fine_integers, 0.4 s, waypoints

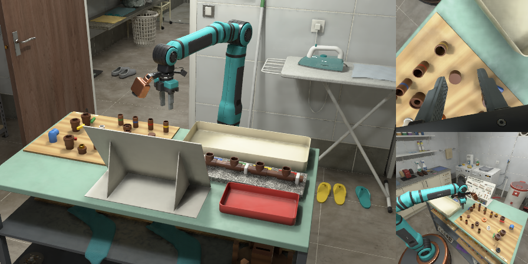R 533 80 1024, -1 1 -100, 0 100 1, 43. Base. Camera 1664 1472 1811, -61 -65 -46, -73 68 2
53274,8031,102420,-10,-31342,-121,4328,0,0,0

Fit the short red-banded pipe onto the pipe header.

54399,-2480,94819,-6,-31382,18,4328,-1,5,-3
